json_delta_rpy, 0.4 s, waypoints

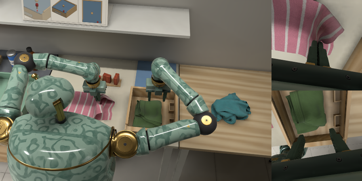R 419 -348 192, 0 0 -100, 9 -100 0, 59. L 470 -41 80, 1 -8 -100, 0 -100 8, 2. Base. Camera -398 -320 1213, 64 6 -77, 11 -99 2

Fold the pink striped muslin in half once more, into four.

{"right": {"position": {"x": 0.1, "y": 0.2, "z": 0.0}}, "left": {"position": {"x": 0.7, "y": 10.8, "z": 7.4}, "rotation": {"roll": -1.5, "pitch": 0.1, "yaw": 0.0}, "grip": 0.00}, "base": {"forward": 0.1, "left": -0.1, "turn_left": 0.0}}
